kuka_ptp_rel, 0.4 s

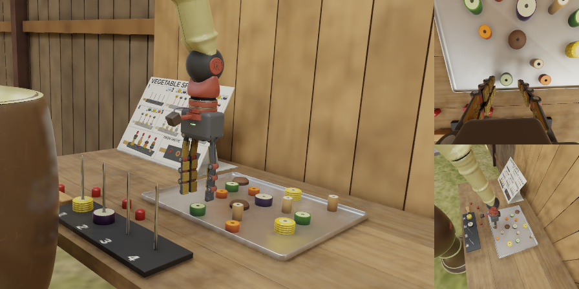R joints 8 27 43 91 1 18 -7, 529 -64 65, 0 0 -100, -2 -100 0, 56. Torso joints 375. Base. Camera -137 -728 372, 72 66 -21, 69 -73 5

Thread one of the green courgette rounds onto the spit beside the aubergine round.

PTP_REL {A1 -0.13, A2 3.83, A3 0.68, A4 -2.66, A5 -0.08, A6 -1.40, A7 0.01}
GRIP(53.0)
